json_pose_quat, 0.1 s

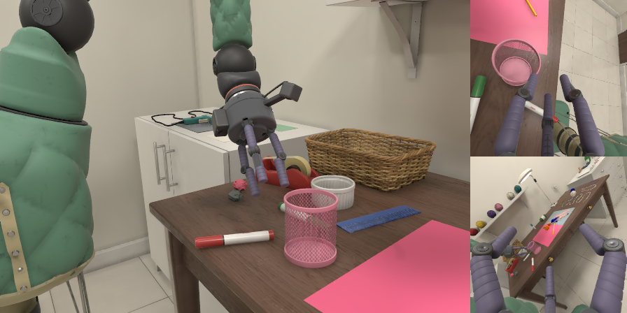R 427 -90 317, 56 83 -9, 82 -56 -10, 102. L 333 397 125, 68 -22 -70, 44 -64 63, 42. Camera 773 74 321, -82 50 -27, 53 85 -4
{"right": {"position": [0.427, -0.090, 0.317], "rotation": [0.348, -0.669, -0.312, -0.578], "gripper": 0.102}, "left": {"position": [0.333, 0.397, 0.125], "rotation": [0.250, 0.855, 0.343, 0.299], "gripper": 0.042}}

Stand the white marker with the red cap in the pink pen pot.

{"right": {"position": [0.427, -0.089, 0.317]}, "left": {"position": [0.317, 0.386, 0.126], "rotation": [0.236, 0.932, 0.168, 0.218]}}
